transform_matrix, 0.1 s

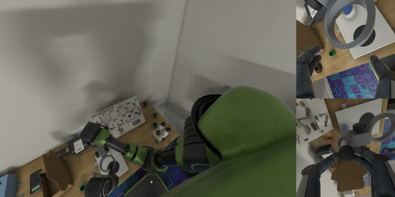R 500 78 1033, 3 20 -98, -99 16 0, 29, tips 0 -23 144, 12 23 146, -12 23 146. L 313 119 918, 51 26 -82, -48 -70 -52, 115, tips 0 67 145, 12 -65 147, -12 -65 147. Base. Camera 96 -46 1707, 55 -40 -73, -59 -81 0
right matrix: -0.152 -0.988 0.035 0.500 -0.966 0.155 0.205 0.078 -0.208 -0.002 -0.978 1.033; gripper: 0.029; thumb: 0.000 -0.023 0.144; index: 0.012 0.023 0.146; middle: -0.012 0.023 0.146
left matrix: 0.712 -0.484 0.508 0.313 -0.663 -0.702 0.260 0.119 0.231 -0.522 -0.821 0.918; gripper: 0.115; thumb: 0.000 0.067 0.145; index: 0.012 -0.065 0.147; middle: -0.012 -0.065 0.147
base: 0.000 0.000 0.000

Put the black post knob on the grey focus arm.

right matrix: -0.160 -0.986 0.037 0.501 -0.965 0.164 0.202 0.078 -0.206 -0.003 -0.979 1.031; gripper: 0.023; thumb: 0.000 -0.022 0.144; index: 0.012 0.022 0.146; middle: -0.012 0.022 0.146
left matrix: 0.712 -0.485 0.508 0.313 -0.664 -0.701 0.261 0.119 0.230 -0.523 -0.821 0.918; thumb: 0.000 0.068 0.145
